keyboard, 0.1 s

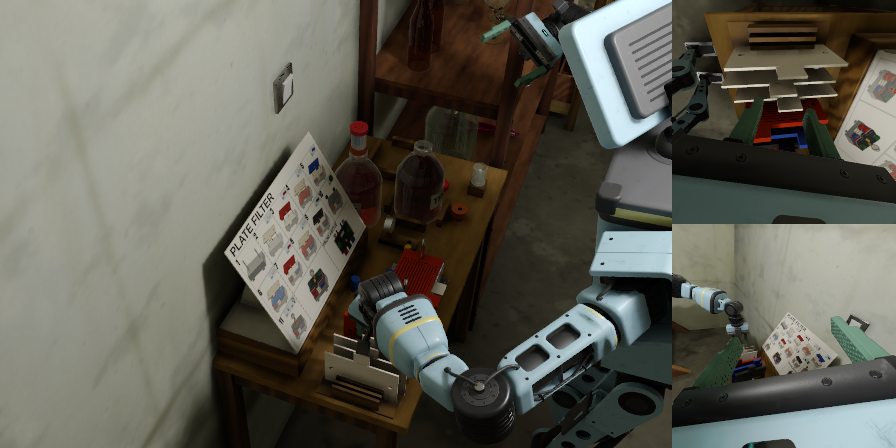R 349 966 1454, -81 7 -59, -56 -43 71, 110. L 77 1377 1042, -4 97 24, -81 -17 56, 50. Base. Camera 1544, 0 71 71, 100 0 0

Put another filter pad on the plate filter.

L> a6 s7 i1 q3 l3
